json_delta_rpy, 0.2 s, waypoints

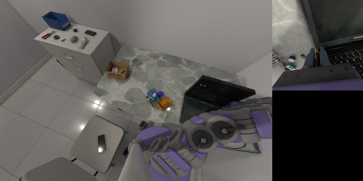R 601 -346 60, 22 3 -97, -13 99 0, 19. Base. Camera 22 175 797, 38 24 -89, 54 -84 0

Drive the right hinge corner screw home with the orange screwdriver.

{"arm": {"position": {"x": 1.6, "y": 3.8, "z": -9.3}, "rotation": {"roll": 4.7, "pitch": 2.0, "yaw": -21.4}, "grip": 0.00}}
